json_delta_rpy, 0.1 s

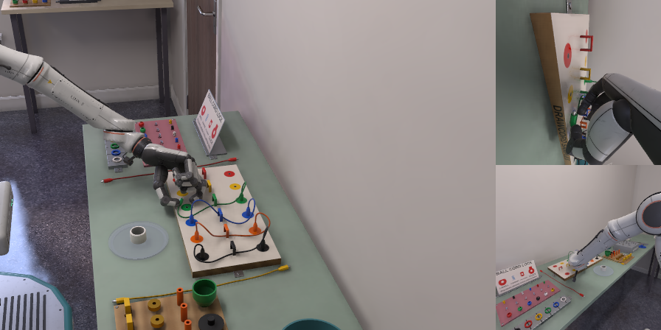R 686 -208 34, 9 -81 -58, 100 7 5, 12, tips 24 42 154, 25 90 157, 9 62 104, -14 57 89, -31 56 80. Base. Camera 448 -1514 1002, 26 81 -53, 96 -28 4

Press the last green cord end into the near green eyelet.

{"arm": {"thumb": {"thumb_x": 1.1, "thumb_y": -0.2, "thumb_z": -0.1}, "middle": {"middle_x": -1.0, "middle_y": -0.4, "middle_z": 1.1}}}
